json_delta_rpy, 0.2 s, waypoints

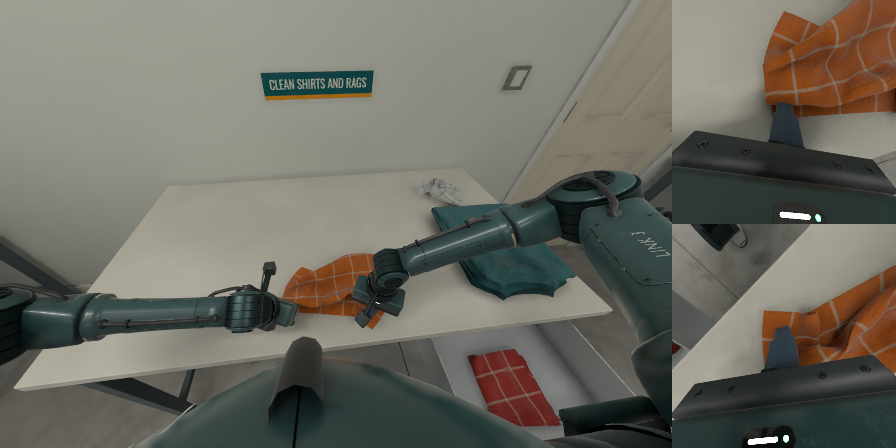R 370 -131 814, 6 7 -100, 45 89 9, 0. L 410 83 817, 45 -22 -87, -43 -90 1, 0. Base. Head -7 43. Camera 111 -10 1381, 73 -9 -68, -12 -99 0

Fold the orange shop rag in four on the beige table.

{"right": {"position": {"x": -1.1, "y": -1.8, "z": -2.0}, "rotation": {"roll": 0.2, "pitch": 0.3, "yaw": 1.0}}, "left": {"position": {"x": -14.9, "y": 18.9, "z": -2.5}, "rotation": {"roll": 0.5, "pitch": -0.1, "yaw": 4.6}}, "base": {"forward": -0.3, "left": 0.0, "turn_left": 0.0}, "head": {"pan": -0.1, "tilt": 0.0}}
